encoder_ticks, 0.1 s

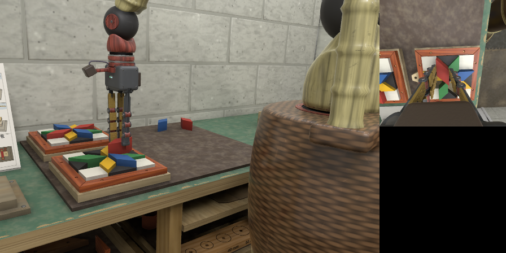R joints -22 16 38 97 0 28 123, 524 195 962, 0 0 -100, -98 18 0, 34. Torso joints 343. Base. Camera -138 673 1186, 65 -73 -23, -74 -67 5
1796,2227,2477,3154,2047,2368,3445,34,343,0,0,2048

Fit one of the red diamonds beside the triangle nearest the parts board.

1796,2233,2479,3151,2047,2362,3445,25,343,0,0,2048
